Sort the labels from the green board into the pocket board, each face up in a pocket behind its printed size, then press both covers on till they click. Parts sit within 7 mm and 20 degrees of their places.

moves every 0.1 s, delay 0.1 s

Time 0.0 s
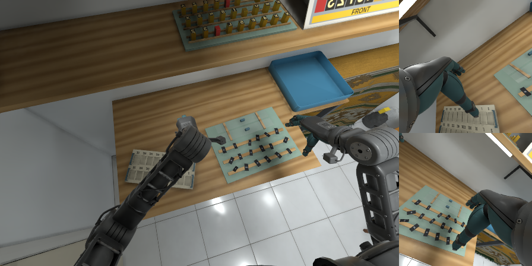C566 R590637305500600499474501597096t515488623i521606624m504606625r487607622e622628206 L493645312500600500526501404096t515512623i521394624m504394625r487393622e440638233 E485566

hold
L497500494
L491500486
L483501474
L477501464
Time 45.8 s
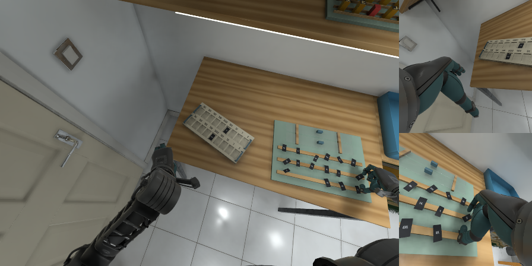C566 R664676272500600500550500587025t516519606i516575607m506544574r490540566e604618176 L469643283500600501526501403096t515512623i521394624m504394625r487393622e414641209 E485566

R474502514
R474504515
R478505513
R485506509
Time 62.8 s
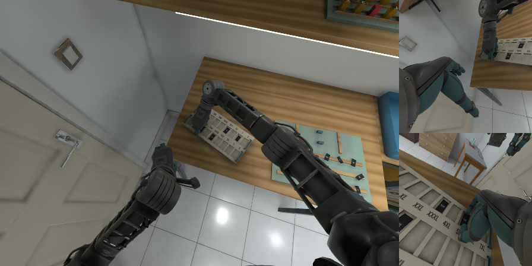C566 R498685337500600500441500420021t516521607i517570608m506545563r490543555e557614289 L469643283500600501526501403096t515512623i521394624m504394625r487393622e414641209 E485566

R501489500500501500500m500498507r500499505
R506484498500507500500t501500499m500498507r500500507
R511481495500515500500m500500506r500499506
R518482492499524500500m500501504
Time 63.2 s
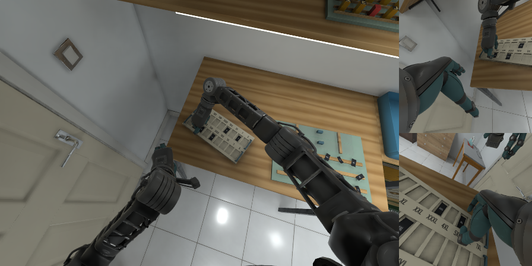C566 R499679336500600500435500424027t516517607i516576608m506542570r490542562e567617287 L469643284500600501526501403096t515512623i521394624m504394625r487393622e414641209 E485566

R523485490499531500500m500501503r500498503
R527489489500535501500
R528492488500537501500
R528495488499538501500e554504466
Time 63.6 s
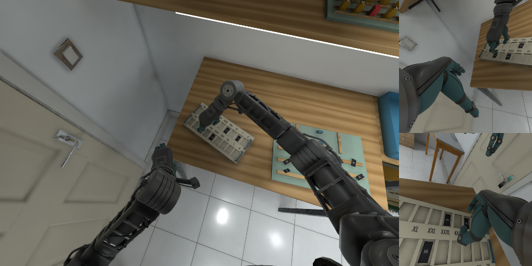C566 R508674333500600500411500455027t516517606i516576608m506543574r490540565e584621279 L469643284500600501526501403096t515512623i521394624m504394625r487393622e414641209 E485566

R529497488499538501500
R530498487500537500500
R530499487500537500500
R531500487500538501500
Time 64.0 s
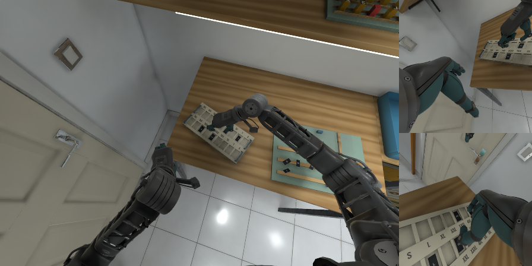C566 R522672327501600500401501517027t516517606i516576608m506543574r490540566e610621260 L469643283500600500526501403096t515512623i521394624m504394625r487393622e414641209 E485566

R533500486500538501500e533492461
R535500485499538501500e526494460
R536500485499538500500e520496458
R539501484500538500500
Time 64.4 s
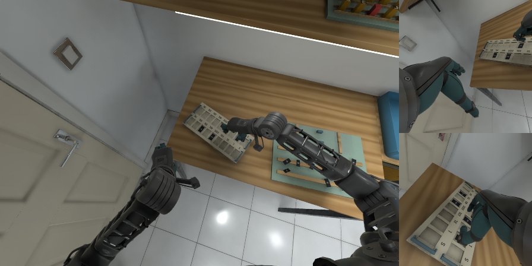C566 R535672322500600500421500561027t516517606i516576608m506543574r490540566e620618247 L469643283500600500526501403096t515512623i521394624m504394625r487393622e414641209 E485566

R542501483500538500500
R549501481499539500500
R554501479499538500500e499504442
R560502477499535500500
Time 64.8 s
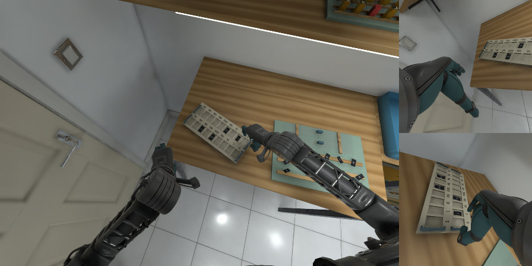C566 R556671313500600500473499596027t516517606i516576608m506543574r490540566e625618220 L469643284500600500526501403096t515512623i521394624m504394625r487393622e414641209 E485566

R563502475499531499500
R565502475500524499500
R564503475499519499500
R562506475499514499500e492483453
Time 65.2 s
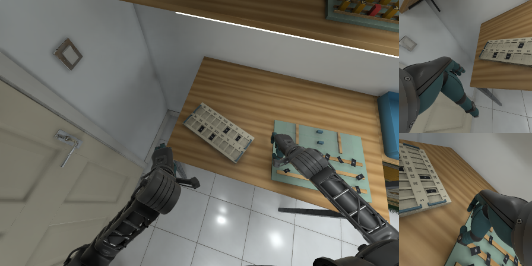C566 R579671304500600501510499600027t516517606i516576608m506543574r490540566e624614201 L469643284500600501526501403096t515512623i521394624m504394625r487393622e414641209 E485566

R557509478500509500500e479495455
R546513482500506500500e470508463
R533516486500504499500e471513476
R520516492e482509488
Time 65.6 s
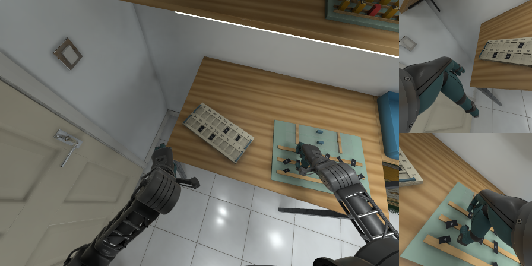C566 R605675294500600500526500597027t516517606i516576608m506543574r490540566e614613181 L469643283500600500526501403096t515512623i521394624m504394625r487393622e414641209 E485566

R510514497e492505497
R503508500
R500503500
hold
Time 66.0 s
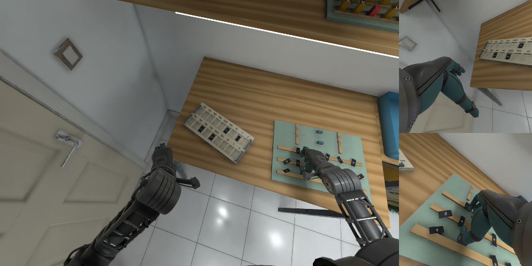C566 R609680292500600500527500596027t516517606i516576608m506543574r490540566e612614180 L469643284500600501526501403096t515512623i521394624m504394625r487393622e414641209 E485566

hold
R500506500
R501513500499499500500
R501514500
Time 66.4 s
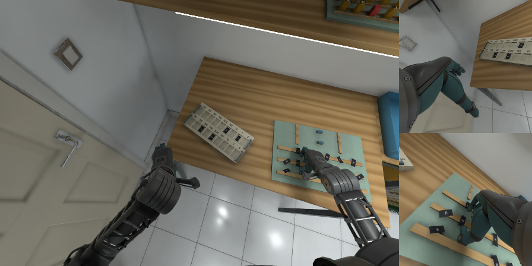C566 R609682292501600500526500596027t516517606i516576608m506543574r490540566e611614180 L469643283500600501526501403096t515512623i521394624m504394625r487393622e414641209 E485566

R500510500
R500506500
hold
hold
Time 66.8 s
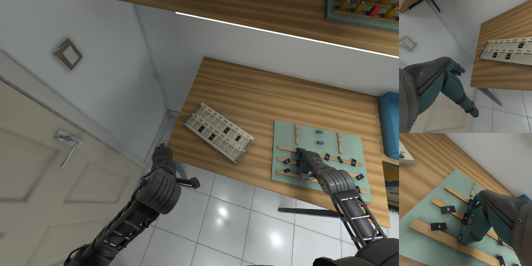C566 R609686292501600499526500597027t516517606i516576608m506543574r490540566e611616181 L469643284500600501526501403096t515512623i521394624m504394625r487393622e414641209 E485566

hold
Rt501505500i501495500
hold
Ri501495500
Ri500495500
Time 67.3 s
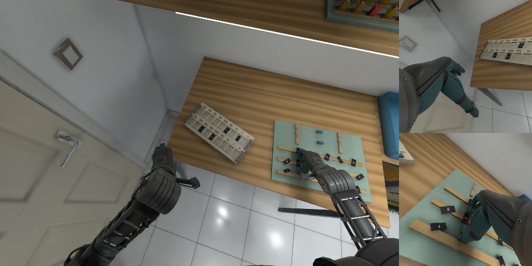C566 R609686292501600499526500597020t517522606i517571608m506543574r490540566e611616181 L469643284500600501526501403096t515512623i521394624m504394625r487393622e414641209 E485566

Rt500501500i500495500
Rt500498500i501495500
Rt500496500i501495500
Ri501495500
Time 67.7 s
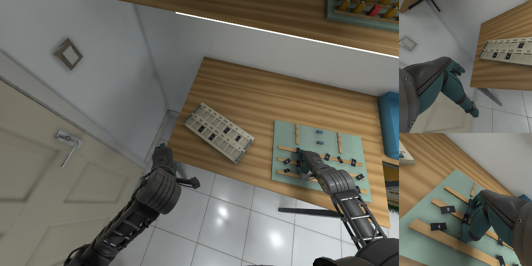C566 R609686292501600499526500597018t517521606i518565608m506543574r490540566e611616181 L469643283500600501526501403096t515512623i521394624m504394625r487393622e414641209 E485566

Ri500495500
Ri500495500
Rt500501500i500499500
Rt500504499i501498498m500500499
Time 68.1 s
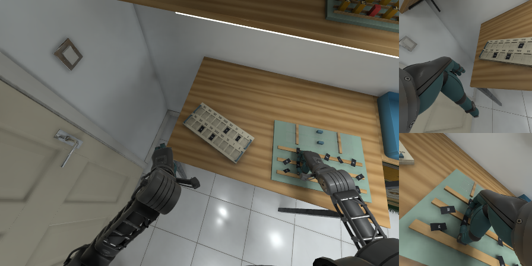C566 R609686292501600499526500597019t517518607i518561609m506543574r490540566e611616181 L469643284500600501526501403096t515512623i521394624m504394625r487393622e414641209 E485566

Rt500506499i501496497m500500497r500500497
hold
Rm500500497r500500497
Rm500500497r500500497
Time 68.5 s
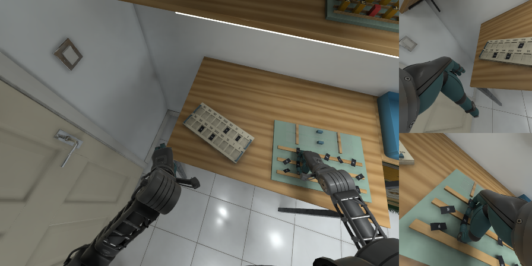C566 R609686292501600499526500597017t517521608i518563608m506544571r490540563e611616181 L469643283500600501526501403096t515512623i521394624m504394625r487393622e414641209 E485566

Rm500500497
Rm500500497r500500497
hold
R500498501m500500497r500501497
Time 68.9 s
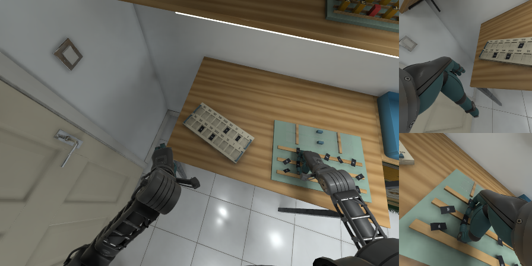C566 R609686292501600499526500597017t517521608i518563608m506544567r490540559e611616181 L469643283500600501526501403096t515512623i521394624m504394625r487393622e414641209 E485566

R500492501
R496484502t499503497m500500497
R490477504m500501498r500501499
R477474508500498500500
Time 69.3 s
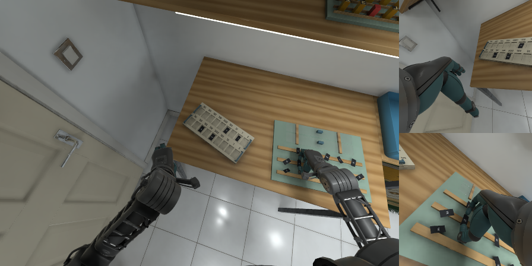C566 R608681292501600499526500597017t517521607i518564608m506544564r490541557e612615181 L469643283500600501526501403096t515512623i521394624m504394625r487393622e414641209 E485566

R462476514500496500500
R449482519500493500500m500501499r500501499
R441490522500490500500e502521534
R438496523500485500500e506519541
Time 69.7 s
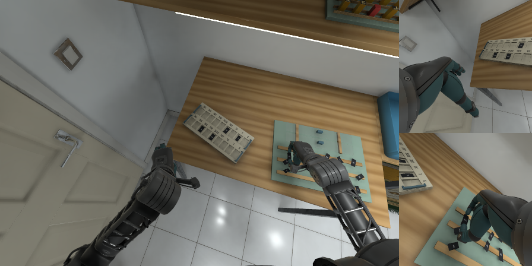C566 R590672299501600500518500598018t517521607i518564609m506545563r490542556e612619186 L469643283500600501526501403096t515512623i521394624m504394625r487393622e414641209 E485566

R438499523500480500500e508515546
R439500522500473500500
R441500521500467501500
R447500520500464501500
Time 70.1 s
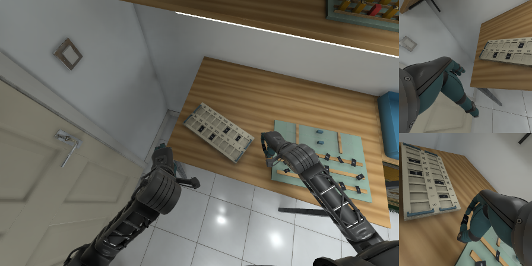C566 R561672310501600500478500598018t517521607i518564609m506545563r490543556e617626212 L469643283499600501526501403096t515512623i521394624m504394625r487393622e414641209 E485566

R453500518500463501500
R458500516500462501500
R462500514500462501500
R465500514500463501500e494494548
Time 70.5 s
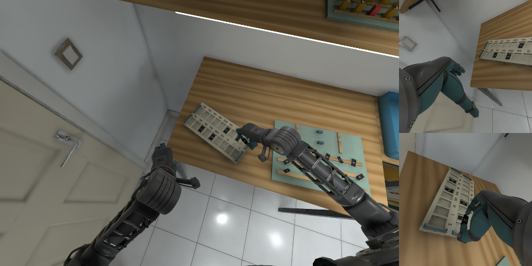C566 R544672317502600500435501576018t517521607i518564609m506545563r490543556e621622230 L469643283500600501526501403096t515512623i521394624m504394625r487393622e414641209 E485566

R467500513500463501500e485500544
R468500512500463501500e479504542
R470500512500463501500e473506541
R470500511500463501500e467506540
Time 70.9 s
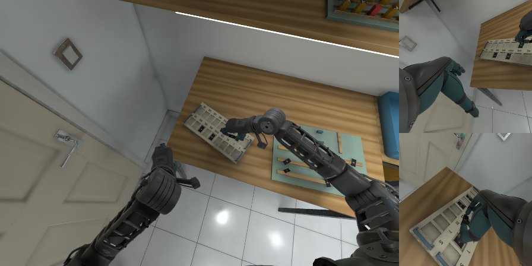C566 R530672322501600500405501531018t517521607i518564609m506545563r490543556e616622250 L469643283500600501526501403096t515512623i521394624m504394625r487393622e414641209 E485566

R471501511500463500500e462505539
R472502511500463500500
R473504511500463500500
R474506510500463500500
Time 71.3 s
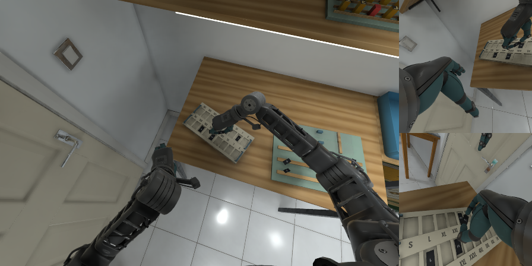C566 R518673327500600500403500476018t517521607i518564609m506545563r490543556e600624267 L469643283499600501526501403096t515512623i521394624m504394625r487393622e414641209 E485566

R476508509500465500500
R479510508500469500500
R483512507501475499500
R487513505501482499500
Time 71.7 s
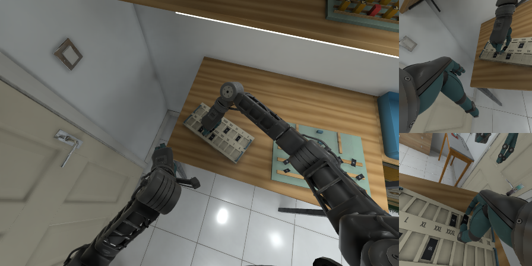C566 R508676331500600499426499433018t517521607i518564609m506545563r490543556e581621281 L469643284499600501526501403096t515512623i521394624m504394625r487393622e414641209 E485566

R492513503500489500500
R497509502500494500500
R500504501
R500501500
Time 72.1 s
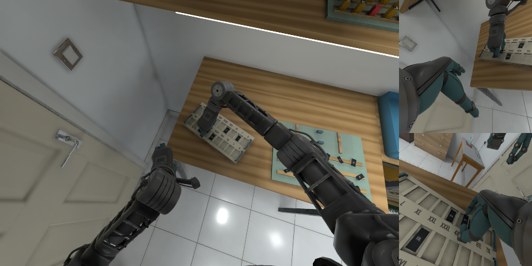C566 R505681332500600500437500423018t517521607i518564609m506545563r490543556e571619285 L469643283500600501526501403096t515512623i521394624m504394625r487393622e414641209 E485566

Rt498502498r499501500
hold
R499503499500501500500
R497508497
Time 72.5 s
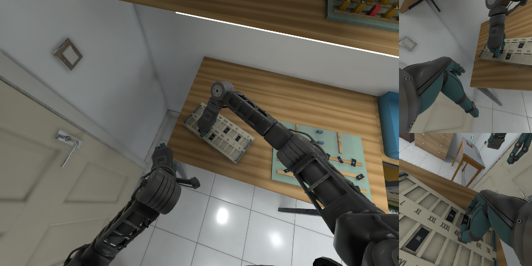C566 R505681332500600500436500423018t516521607i518564609m506545563r489543556e570619285 L469643284500600501526501403096t515512623i521394624m504394625r487393622e414641209 E485566

R496511497500501500500
R497509498500501500500
R500506500
hold
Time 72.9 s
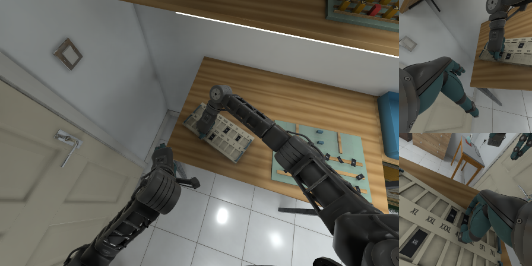C566 R503685331500600500435500424018t516521607i518564609m506545563r489543556e569620284 L469643283500600501526501403096t515512623i521394624m504394625r487393622e414641209 E485566

hold
hold
R500499500t500501500i500496499
Rt500500501i500499500
R500498500t500498500i500502500
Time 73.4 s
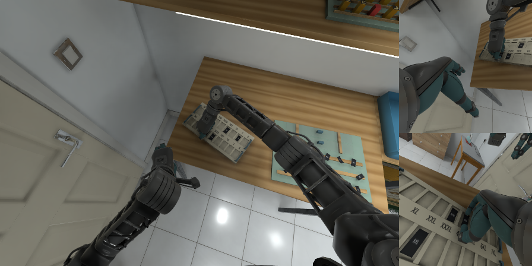C566 R504685331500600500435500424018t516521607i517564609m506545563r489543556e569620284 L469643283500600501526501403096t515512623i521394624m504394625r487393622e414641209 E485566

R500496500499500500500t498496500i500505500
R500493500498500499500t499493501i499512499m500499503r500499502
R501489501497501498500t501498500m500499506r500499505
R506483501497505498500t502502499i499506499
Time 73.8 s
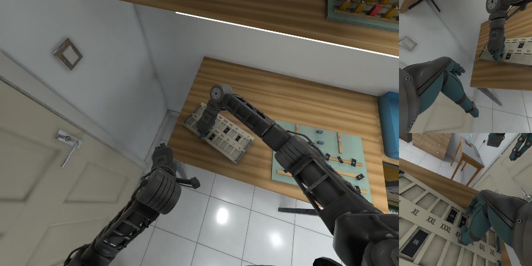C566 R504683331501600499435499424025t514517607i517569609m506545563r489543556e569620284 L469643283500600501526501403096t515512623i521394624m504394625r487393622e414641209 E485566

R515479501496511498500m500500506r501499505
R529481500496520498500m500500505r501499505
R538484501496527498500m500499505r500499504
R546489500496532499500r500499503
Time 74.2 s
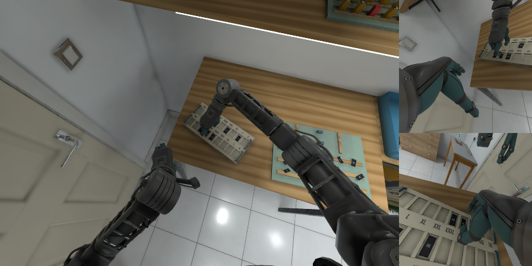C566 R512675331503600492420498440026t516519606i516575608m506544572r490541564e583621280 L469643284500600501526501403096t515512623i521394624m504394625r487393622e414641209 E485566

R549492499495534500500
R553497496495534500500
R556499494496533500500
R558500489496530501500e555486458
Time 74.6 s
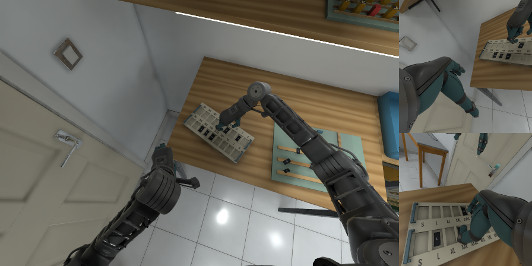C566 R531672330499599486402497480025t516519606i516575608m506543574r490541566e600621270 L469643284500600501526501403096t515512623i521394624m504394625r487393622e414641209 E485566

R559501484495527502500
R558501478495520502500
R555501472496513502500
R551501467496505502500
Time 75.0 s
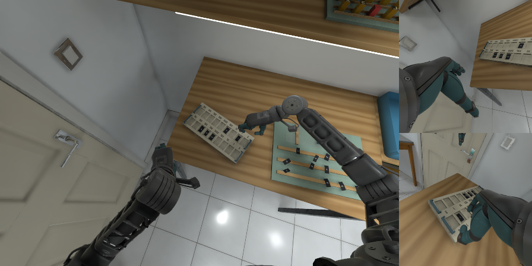C566 R556672323491598482402495519025t516519606i516575608m506543574r490541566e622614252 L469644283500600501526501403096t515512623i521394624m504394625r487393622e414641209 E485566

R548501462496499501500
R544502458496492501500
R541503455495487502500
R537507454495484502500
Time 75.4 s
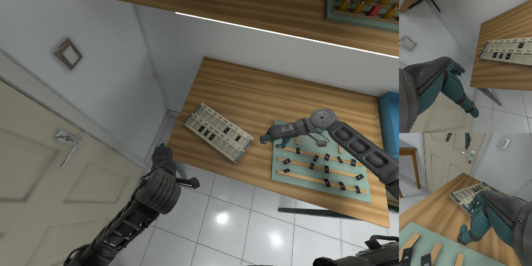C566 R576672307489597477402494520025t516519606i516575608m506543574r490541566e635601237 L469644283500600501526501403096t515512623i521394624m504394625r487393622e414641209 E485566

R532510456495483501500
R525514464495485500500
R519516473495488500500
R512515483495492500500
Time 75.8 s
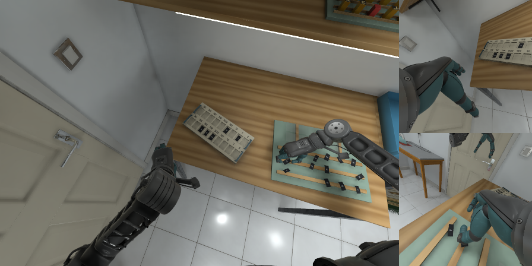C566 R590675289493595469400492498025t516519606i516575608m506543574r490541566e637597230 L469644283500600500526501403096t515512623i521394624m504394625r487393622e414641209 E485566

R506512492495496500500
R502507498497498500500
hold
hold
